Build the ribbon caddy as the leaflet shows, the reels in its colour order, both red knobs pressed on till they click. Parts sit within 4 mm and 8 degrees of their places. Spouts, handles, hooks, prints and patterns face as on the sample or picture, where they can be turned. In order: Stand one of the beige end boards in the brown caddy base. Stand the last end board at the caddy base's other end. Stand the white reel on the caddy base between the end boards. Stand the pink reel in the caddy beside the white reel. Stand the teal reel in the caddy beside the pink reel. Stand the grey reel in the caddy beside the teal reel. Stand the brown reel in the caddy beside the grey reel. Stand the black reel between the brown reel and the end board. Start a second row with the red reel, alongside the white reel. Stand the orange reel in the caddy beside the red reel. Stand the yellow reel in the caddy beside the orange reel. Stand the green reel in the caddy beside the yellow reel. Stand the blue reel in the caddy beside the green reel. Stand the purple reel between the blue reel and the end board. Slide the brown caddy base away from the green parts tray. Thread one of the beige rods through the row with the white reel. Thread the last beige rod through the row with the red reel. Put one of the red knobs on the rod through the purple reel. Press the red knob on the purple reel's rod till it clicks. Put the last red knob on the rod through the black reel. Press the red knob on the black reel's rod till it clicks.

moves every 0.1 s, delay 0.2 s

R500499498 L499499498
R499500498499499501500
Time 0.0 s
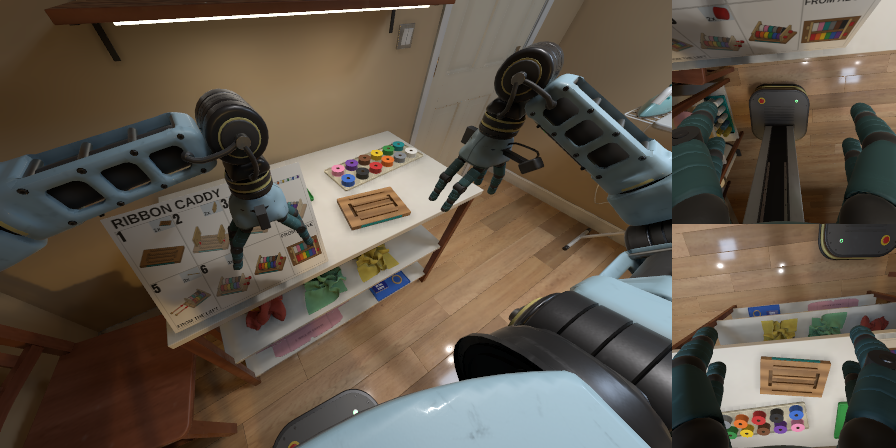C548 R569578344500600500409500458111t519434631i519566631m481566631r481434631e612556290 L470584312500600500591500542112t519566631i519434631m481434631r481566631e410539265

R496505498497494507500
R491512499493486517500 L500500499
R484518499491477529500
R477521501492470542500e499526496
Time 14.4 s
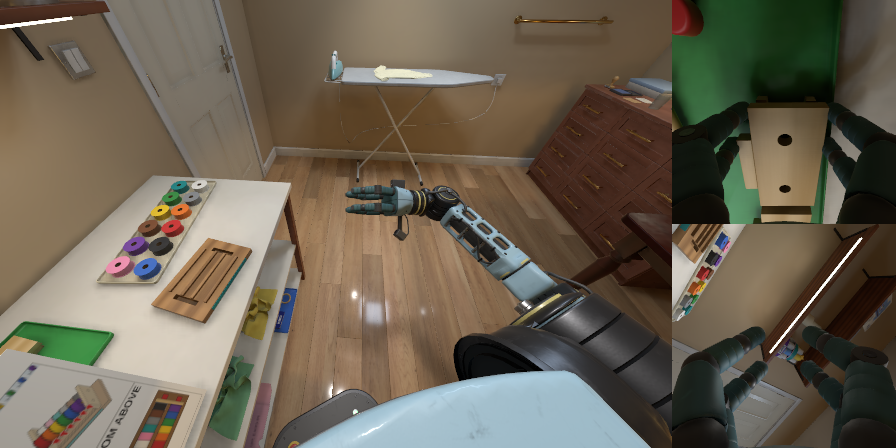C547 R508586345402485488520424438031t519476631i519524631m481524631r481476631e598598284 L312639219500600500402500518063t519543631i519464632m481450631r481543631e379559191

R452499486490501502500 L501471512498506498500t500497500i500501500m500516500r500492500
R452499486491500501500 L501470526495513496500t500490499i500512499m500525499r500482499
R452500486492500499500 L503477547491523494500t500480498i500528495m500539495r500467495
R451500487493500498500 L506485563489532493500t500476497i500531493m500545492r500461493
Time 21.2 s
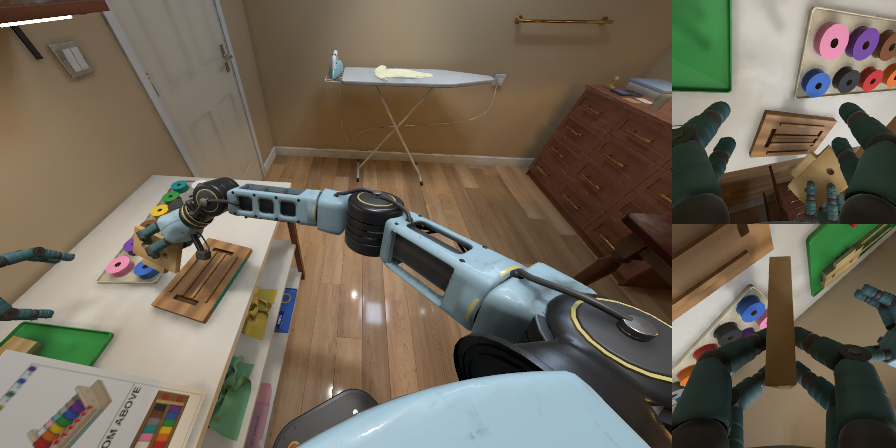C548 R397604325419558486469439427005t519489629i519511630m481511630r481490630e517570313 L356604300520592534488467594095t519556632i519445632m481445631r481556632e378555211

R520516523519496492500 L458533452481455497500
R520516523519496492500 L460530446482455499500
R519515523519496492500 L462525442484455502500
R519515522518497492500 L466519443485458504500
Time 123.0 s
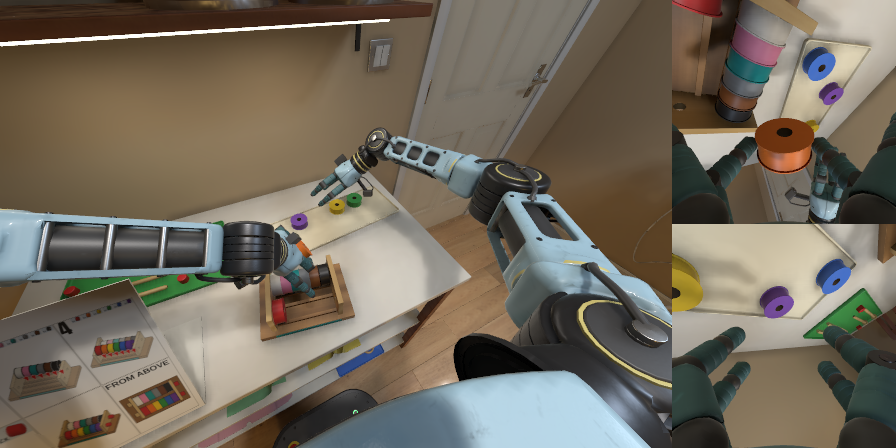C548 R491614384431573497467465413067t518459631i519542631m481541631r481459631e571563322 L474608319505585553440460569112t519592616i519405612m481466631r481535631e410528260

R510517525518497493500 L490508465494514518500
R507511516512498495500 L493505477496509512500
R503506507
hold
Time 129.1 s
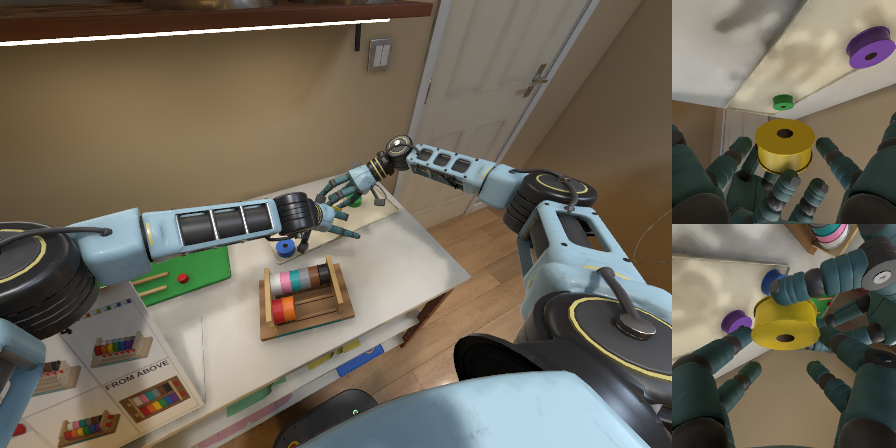C548 R496605367419556481466429438054t518466631i519537631m481530631r481470631e586563316 L494611357525570567409492542112t519592616i519405612m481462631r481538631e425549272

Lm500507499
hold
Lr500494499
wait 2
Rt500501500i500498500
Rt500499500i500499500
Rt500498500i500502500m500502500r500498500
Rt500496500i500505500m500505500r500495500
Rt500492500i500509500m500511500r500489500
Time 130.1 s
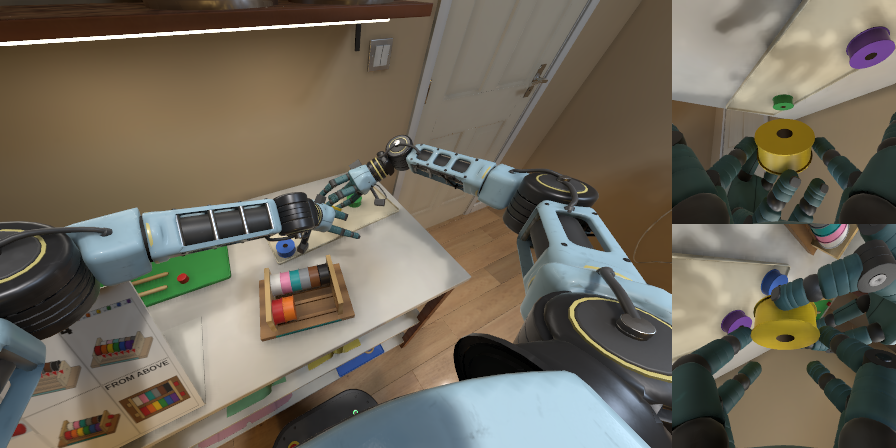C548 R496605367419556481466429438055t518465631i519537631m481530631r481470631e586563316 L494611357525570567409492542112t519592616i519405612m481466631r481536631e425549272

Rt500494500i500506500
Ri500501500
hold
R501496501 L498501495
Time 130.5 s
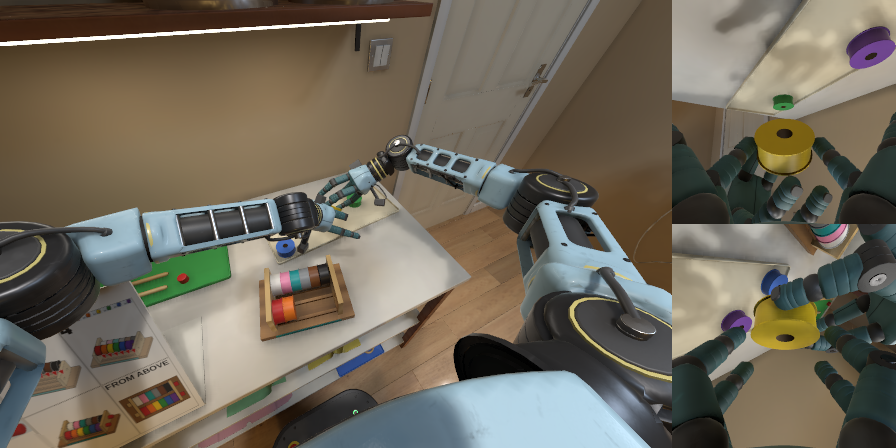C548 R496605367419556481466429438069t518459631i519544631m481539631r481461631e586563316 L494611357525570567409492542112t519592616i519405612m481466631r481536631e425549272

R505490507 L494505489499501501500
R509489517504501498500 L489506479497504505500
R513494528509502495500 L483502468494508510500e485482493
R515506536514504492500 L479497457491513516500
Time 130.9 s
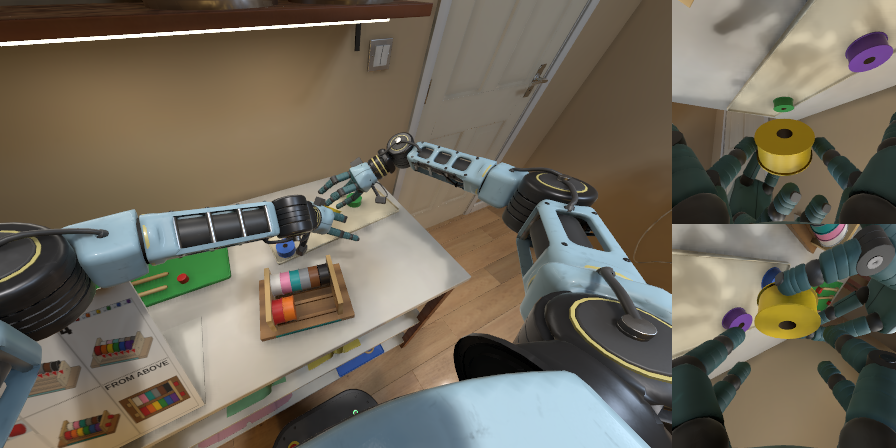C548 R497603368419556481466429438067t518458631i519542631m481541631r481459631e586563316 L493612355525571566410492542112t519592616i519405612m481466631r481536631e423549272

R516519539519505489500 L475494446489518522500
R516527541522506486500 L475494438489521527500
R516530542524505485500 L476496432490523529500
R518530543524504484500e485499507 L479498431492523530500e496466487
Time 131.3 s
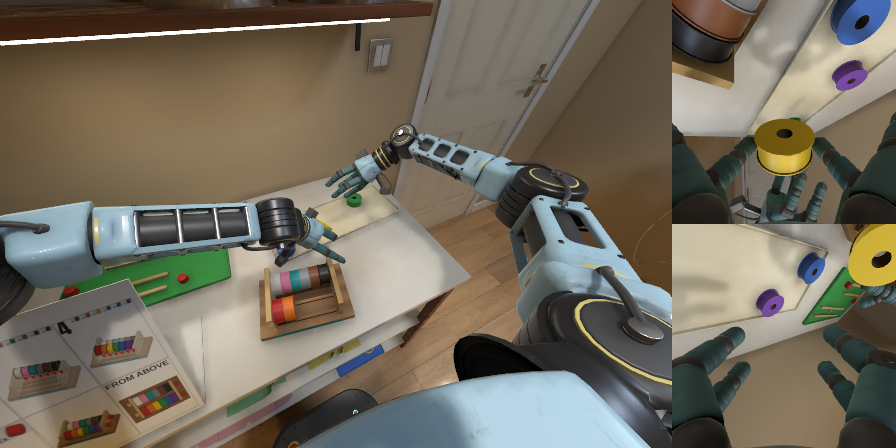C548 R501605380423564492459441431067t518458631i519542631m481541631r481459631e583562318 L487612342520580557418482555112t519592616i519405612m481466631r481536631e417541268

R518529544524504484500 L481500433494523530500e502467489
R518526542522503484500 L484501439496522528500e508471492
R517521538520502486500 L487501447498519524500
R514517531517501488500 L490502457499515519500
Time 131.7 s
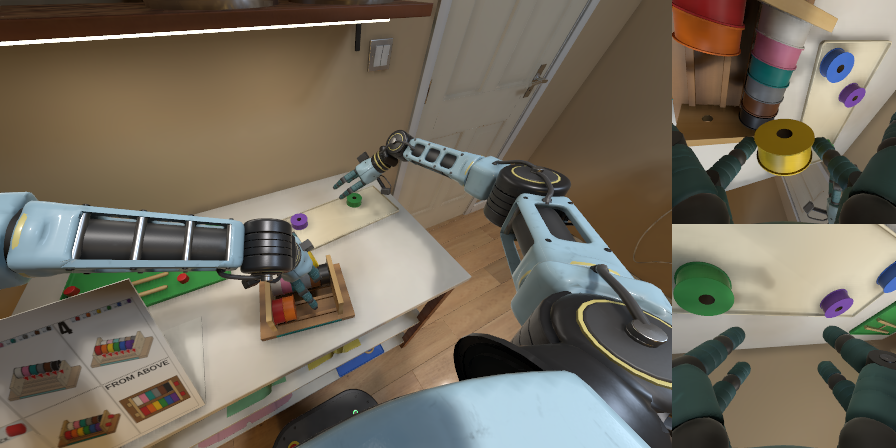C548 R508618398437576518446474420067t518458631i519542631m481541631r481459631e578562320 L479611316503589545450462578112t519592616i519405612m481466631r481536631e415529263

R510512523513501490500 L493501468499511515500
R506508515508501493500 L496501479499507510500
L498500489499504505500
R501500502502501499500 L499500495
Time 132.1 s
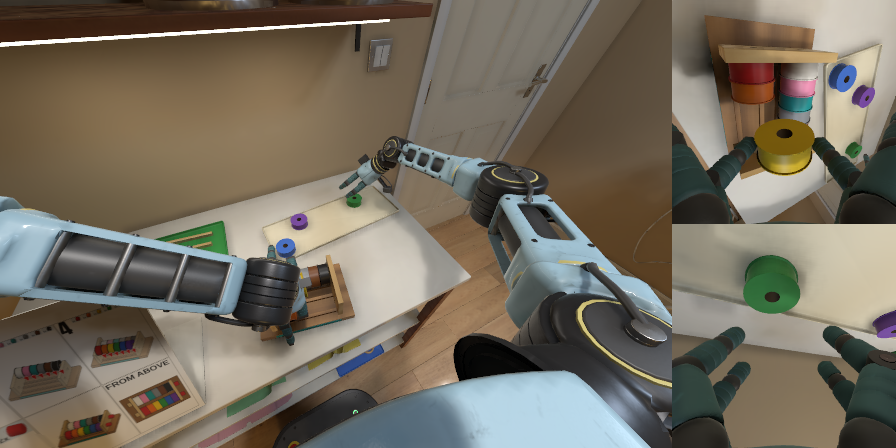C548 R513624409448579532444497417067t518458631i519542631m481541631r481459631e572563322 L475612302491589545474454585112t519592616i519405612m481466631r481536631e417522262

hold
hold
hold
hold
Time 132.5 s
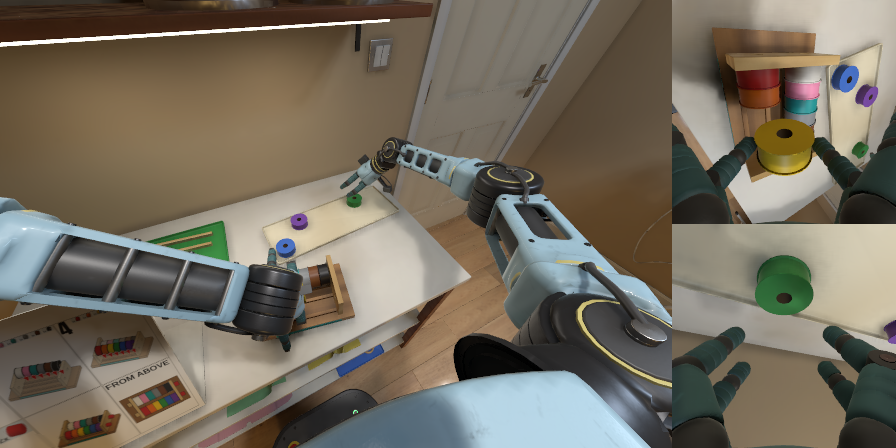C548 R514625410449579535443500418067t518458631i519542631m481541631r481459631e571564322 L475612301489589544477454586112t519592616i519405612m481466631r481536631e418522262

R499508498 L499509499500501500500
R499516498 L499520500500502500500
R499521498 L499532500
R500521498 L499538499e510520514
R500520498 L499537499
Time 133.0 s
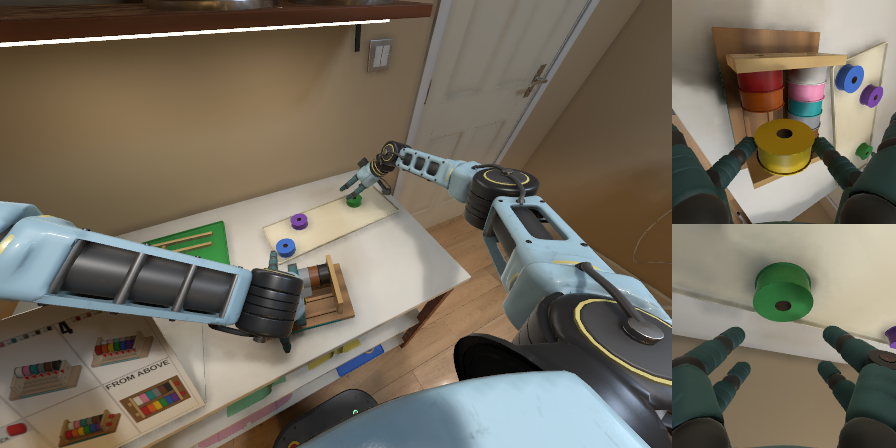C548 R513628410449579535443500418067t518458631i519542631m481541631r481459631e570565322 L475616301490589544478455586112t519592616i519405612m481466631r481536631e419523263

R500517498 L499532498
R500511498 L498522498
L496513497
L495507497
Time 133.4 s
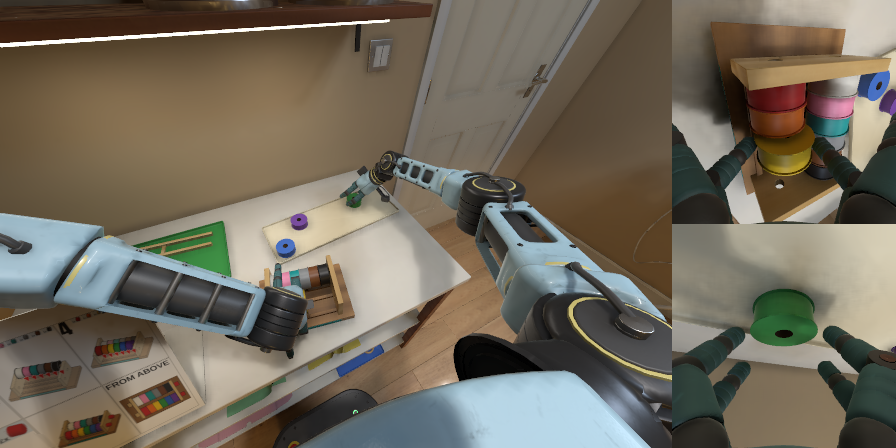C548 R513635410449579535443500418067t518458631i519542631m481541631r481459631e568569322 L475629301490589544478455586112t519592616i519405612m481466631r481536631e422530267

L496503497
L497502498
hold
L499500499
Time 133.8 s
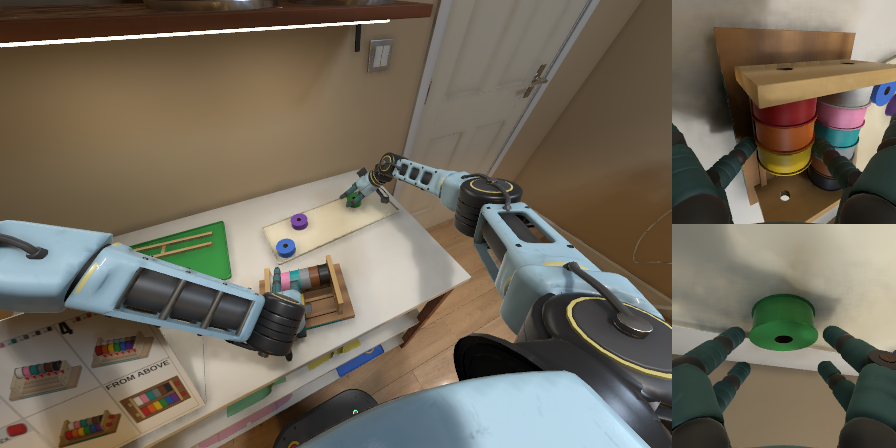C548 R513636410449579535443500418067t518458631i519542631m481541631r481459631e567570322 L474632300490589544478455586112t519592616i519405612m481466631r481536631e422533268

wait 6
Lm500493500r500507500
hold
Lm500493500r500507500
Lm500494500
R500498498 Lm500497500r500501500
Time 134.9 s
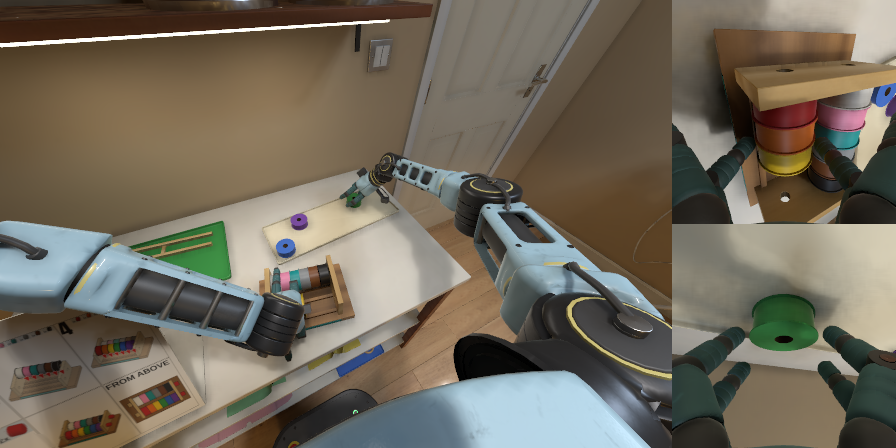C548 R513636410449579535443500418067t518458631i519542631m481541631r481459631e567570322 L473632300490589544478455586112t519592616i519405612m481463631r481539631e421533268

Lm500499500r500499500
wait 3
Rt500504500i500495500m500494501r500506501 L500490499
L500479499
Rt500504500m500495500r500505500 L500469499e494479489
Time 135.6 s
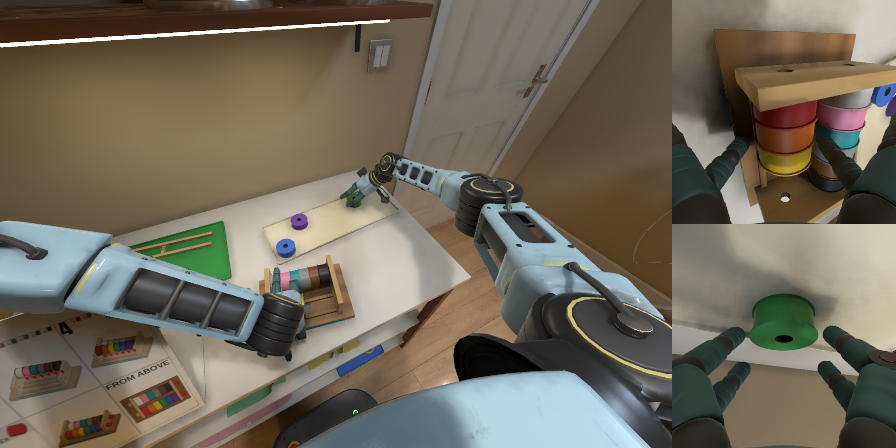C548 R513636410449579535443500418067t518458631i519542631m481541631r481459631e567570322 L473632301490589544478455586112t519592616i519405612m481458631r481542631e421533268

Rt500505500i500495500m500496500r500505500 L500465501501499499500e493477487
Rt500505500i500495500 L501467508502496495500
R499497498t500501500i500498500 L503472516503492490500
R499489498t500504499i500492499m500492499r500508499 L503479523504489486500
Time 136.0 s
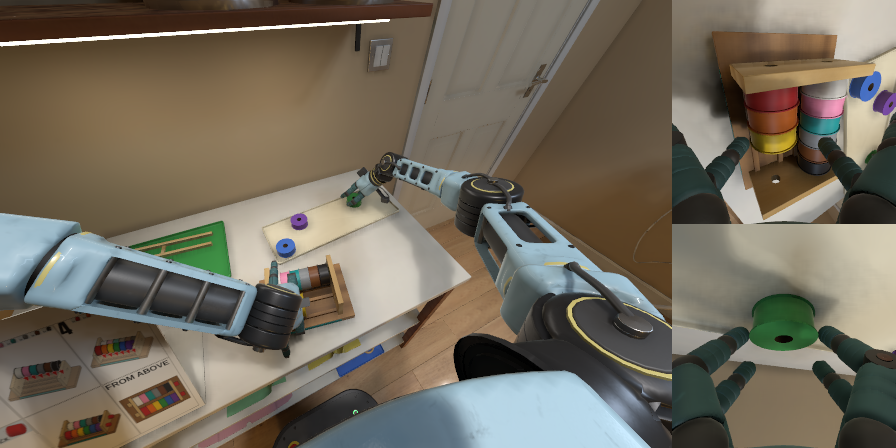C548 R513636410449579535443500418058t518463631i519537631m481535631r481465631e567569322 L473623301490589545478454586112t519592616i519405612m481458631r481542631e419527265

R499479497t500509498i500485497m500485497r500514497 L504485526504487484500
R496469492498500501500t500512498i500482497m500483497r500516497 L503489527505487483500
R491464484495499504500t500509499i500485498m500489498r500510498 L504490528505486483500
R481464470489498507500i500487498m500496499r500504499 L503490528505487483500e488510498
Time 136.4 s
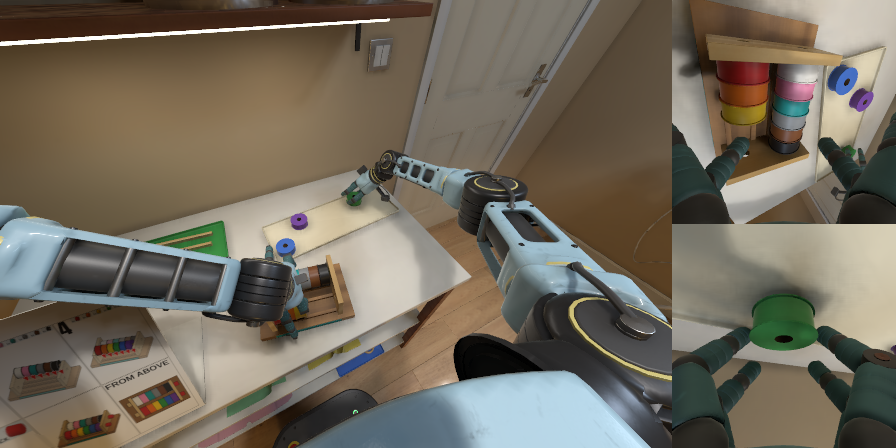C548 R513633410449579535443500418053t518465631i519535631m481529631r481472631e569568322 L475615308497588547462456581112t519592616i519405612m481458631r481542631e414526262

R471467458483497511500t500507500i500490499m500503501r500497501 L502490528505487483500e490511499
R465470448479497513500t500506499i500492499m500506501r500494501 L501490528505487482500e489512498
R462471444477496515500t500505500i500493500m500507502r500493502 L500490528505487482500e490515499
R462471442477496515500t500504499i500494499m500506501r500494501 L499490529504487482500e490515499
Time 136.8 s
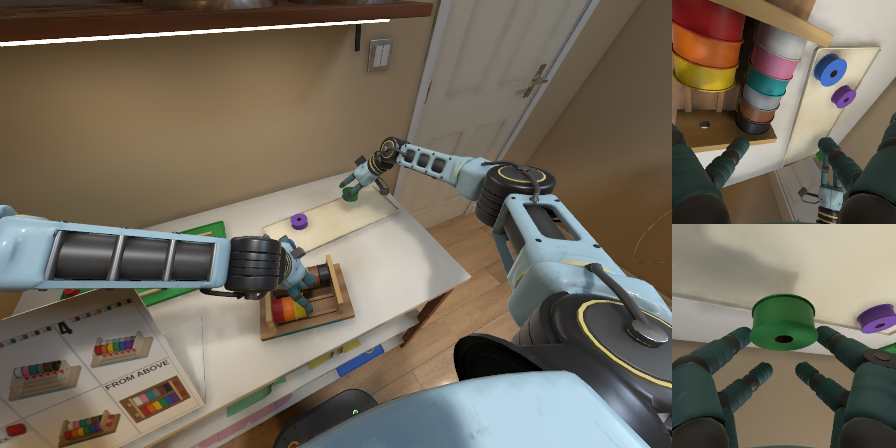C548 R508621402444578526445487418052t518466631i519534631m481519629r481481629e575562321 L476611318507585552441461571112t519592616i519405612m481458631r481542631e410530261

R461471442476496515500t500503500i500495500m500505501r500495501 L499489529504487482500e491515499
R462472443477496515500 L498489528504488482500e491516499
R464474446478496514500t500502500m500503501 L498490528504488482500e493517500
R468480452481496513500i500495499r500498500 L497492529504488483500e496517502
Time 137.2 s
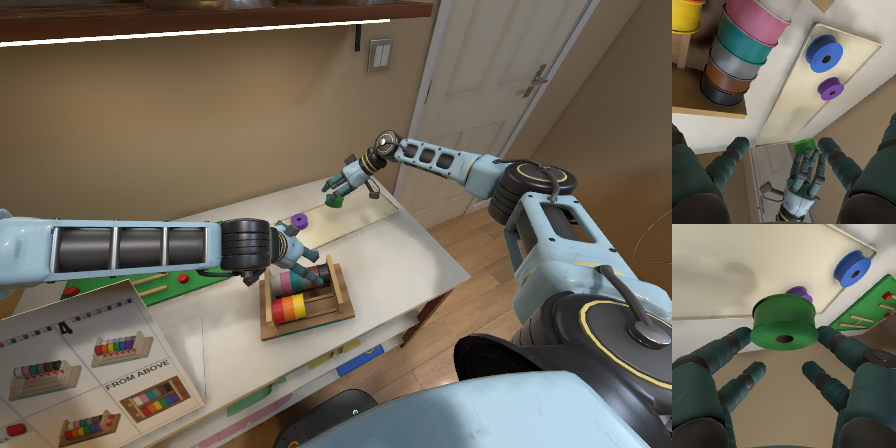C548 R495611382430572503452457424053t518466631i519535631m481526630r481474630e580561320 L476608329516580558423473558112t519592616i519405612m481458631r481542631e407534261

R473488458485497510500i500496499 L499497530504489484500
R480497468490498507500m500501500 L502505528503492489500
R487503478494498504500 L505513525502496493500
R493505487i500496500 L507516520
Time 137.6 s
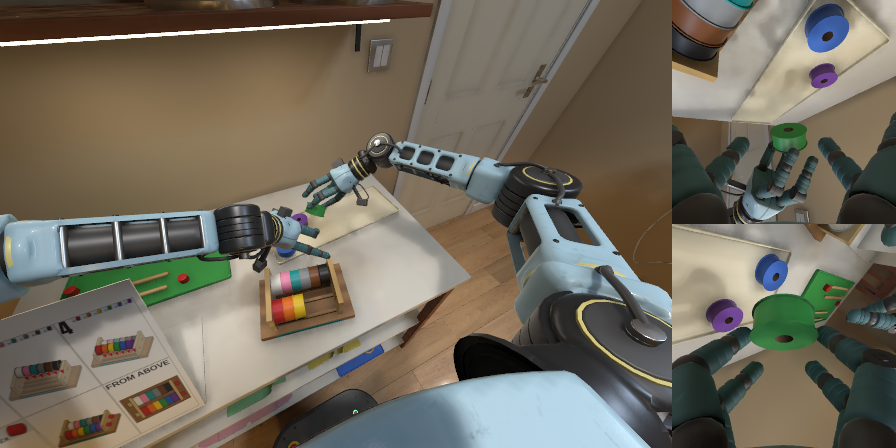C548 R484604365421559485463434435054t518465631i519535631m481529631r481472631e581562319 L476605340523573564411488545112t519592616i519405612m481458631r481542631e405540261

Rr500499500 L506515515
L503510508501500500500
hold
hold
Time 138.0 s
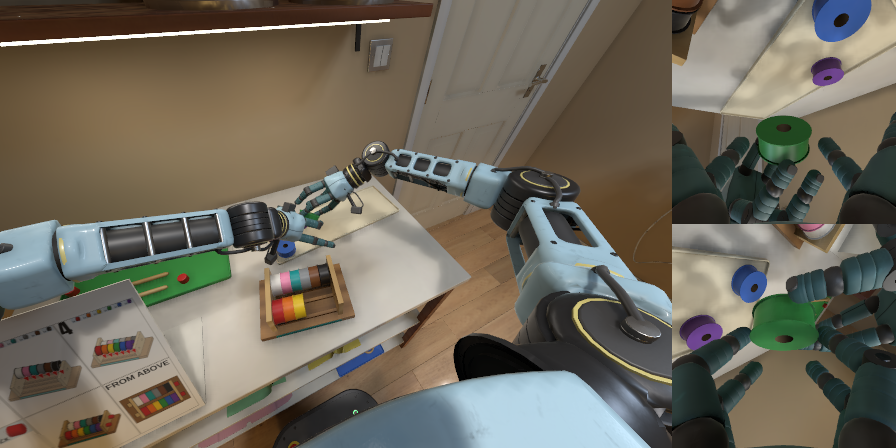C548 R480605359419556481466430438054t518465631i519536631m481529631r481471631e581563318 L478610348525571566409493541112t519592616i519405612m481458631r481542631e409546264

L500499498
Ri500495500r500501501
Rt500503500
Rm500499500r500501500
hold
